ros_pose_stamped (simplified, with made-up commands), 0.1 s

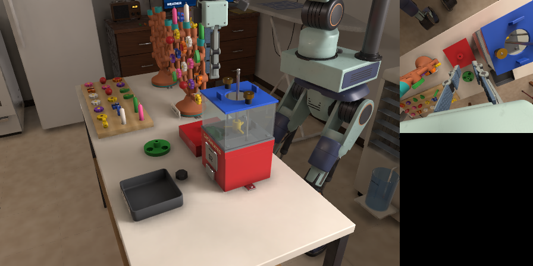R 520 35 261, 1 0 -100, 34 94 1, 36. Base. Camera 1033 771 578, -46 -73 -51, -84 55 -3
pose: {position: {x: 0.5200, y: 0.0354, z: 0.2614}, orientation: {x: 0.173, y: 0.985, z: 0.003, w: 0.004}}
gripper: {position: 0.0362}
base: {forward: 0.0000, left: 0.0000, turn_left: 0.000}

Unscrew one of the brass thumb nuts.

pose: {position: {x: 0.5252, y: 0.0677, z: 0.3004}, orientation: {x: 0.254, y: 0.967, z: 0.003, w: 0.004}}
base: {forward: -0.0002, left: 0.0000, turn_left: 0.000}
